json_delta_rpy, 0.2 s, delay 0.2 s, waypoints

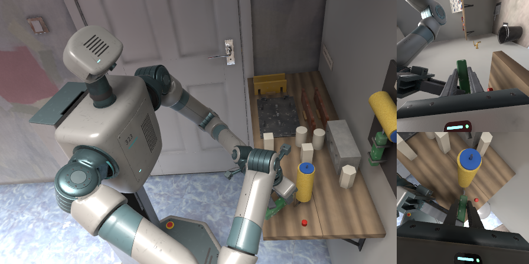R 568 37 116, 21 28 -94, 81 -58 1, 26. L 530 -7 101, 54 -84 1, 0 -1 -100, 30. Base. Camera 616 -579 997, -33 66 -67, 94 30 -16

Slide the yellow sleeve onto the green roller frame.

{"right": {"position": {"x": 0.0, "y": -0.6, "z": 0.3}, "rotation": {"roll": 0.2, "pitch": -0.3, "yaw": 0.0}, "grip": 0.32}, "left": {"position": {"x": 0.0, "y": -0.6, "z": 0.3}, "rotation": {"roll": 0.7, "pitch": -0.3, "yaw": 0.1}, "grip": 0.19}, "base": {"forward": -0.1, "left": 0.0, "turn_left": 0.0}}
